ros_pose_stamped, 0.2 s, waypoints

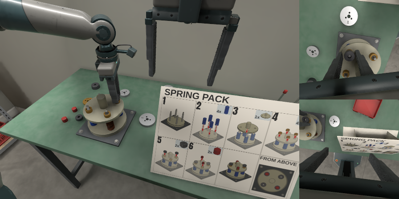R 440 44 338, 0 0 -100, 0 -100 0, 128. L 528 292 137, 0 0 -100, -95 -30 0, 40. Base. Head 17 41. Camera 135 26 521, 72 22 -66, 29 -96 0
right_pose: {position: {x: 0.4401, y: 0.0435, z: 0.3384}, orientation: {x: 1.000, y: 0.000, z: -0.001, w: 0.001}}
right_gripper: {position: 0.1280}
left_pose: {position: {x: 0.5277, y: 0.2919, z: 0.1375}, orientation: {x: 0.808, y: -0.590, z: 0.000, w: 0.003}}
left_gripper: {position: 0.0403}
base: {forward: 0.0000, left: 0.0000, turn_left: 0.000}
head: {pan: 0.298, tilt: 0.721}

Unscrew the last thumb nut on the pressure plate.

right_pose: {position: {x: 0.4400, y: 0.0438, z: 0.3385}, orientation: {x: 1.000, y: 0.000, z: -0.001, w: 0.001}}
left_pose: {position: {x: 0.5277, y: 0.2926, z: 0.1378}, orientation: {x: 0.589, y: -0.808, z: 0.002, w: 0.000}}
base: {forward: -0.0001, left: 0.0000, turn_left: 0.000}
